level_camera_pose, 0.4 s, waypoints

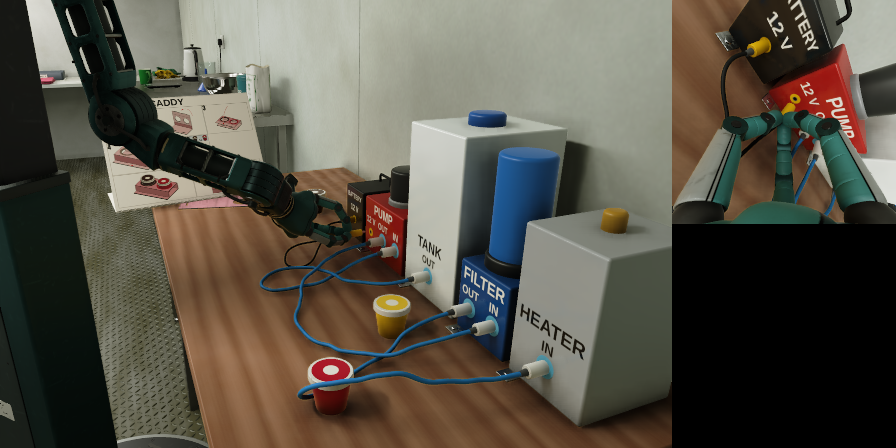R 14 394 1027, 80 47 37, 57 -42 -70, 2, tips 0 -11 152, 6 3 151, -10 6 152. Base. Camera 450, 0 35 94, 100 0 0
R503598507580547537557458430002t500500500i500500500m500500500 B500500500

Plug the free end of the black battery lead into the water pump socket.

R504599507578551535558459430000t500503498i499499499m505498497
